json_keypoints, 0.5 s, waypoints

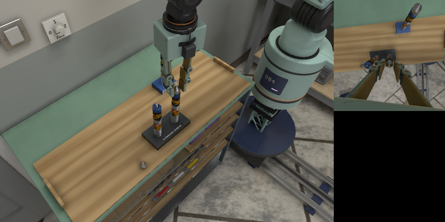R 719 -122 226, 0 0 -100, -97 25 0, 35. Camera 1145 269 858, -42 -43 -80, -72 69 0
{"arm": {"points": [719.2, -121.7, 346.1, 746.1, -128.6, 226.2, 692.7, -114.6, 226.1]}}

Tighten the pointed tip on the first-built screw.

{"arm": {"points": [719.4, -122.0, 346.3, 743.0, -107.1, 226.3, 696.2, -136.4, 226.2]}}
